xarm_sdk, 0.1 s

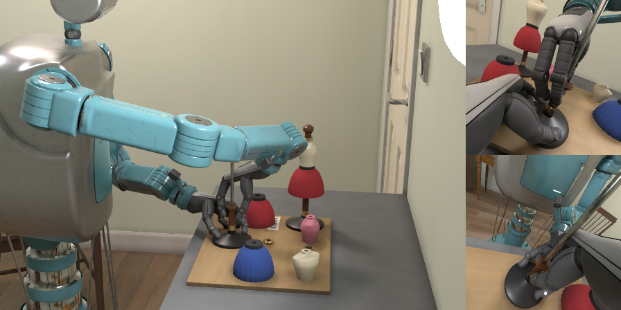R 450 -60 860, -16 -17 -97, -83 56 4, 21, tips 15 29 125, 24 65 126, 7 65 126. L 446 -57 811, 37 -79 -49, -91 -42 -1, 35, tips 16 -12 124, 15 -81 125, 6 -43 74. Base. Camera 453 -1709 1504, 0 96 -29, 100 0 1
right.set_servo_cartesian([449.8, -59.8, 860.4, 177.7, -13.4, -123.3])
right.set_gripper_position(187)
right.move_thumb(15.0, 28.9, 124.6)
right.move_index(24.1, 65.1, 125.8)
right.move_middle(6.6, 64.9, 125.7)
left.set_servo_cartesian([445.9, -57.5, 811.2, -178.9, -60.7, -66.3])
left.set_gripper_position(311)
left.move_thumb(15.6, -12.1, 124.1)
left.move_index(15.1, -81.1, 125.1)
left.move_middle(6.1, -43.4, 74.4)
base.move(0.0, 0.0, 0.0)

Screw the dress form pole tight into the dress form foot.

right.set_servo_cartesian([451.0, -60.4, 860.3, 178.1, -13.8, -115.0])
right.set_gripper_position(182)
right.move_thumb(14.8, 29.3, 124.1)
right.move_index(24.0, 65.0, 125.8)
right.move_middle(6.5, 64.8, 125.7)
left.set_servo_cartesian([445.6, -56.4, 805.0, -179.3, -60.1, -65.8])
left.set_gripper_position(295)
left.move_thumb(10.9, -14.0, 124.2)
left.move_index(14.1, -80.5, 125.0)
left.move_middle(6.1, -43.4, 74.5)
base.move(-0.1, 0.2, 0.0)
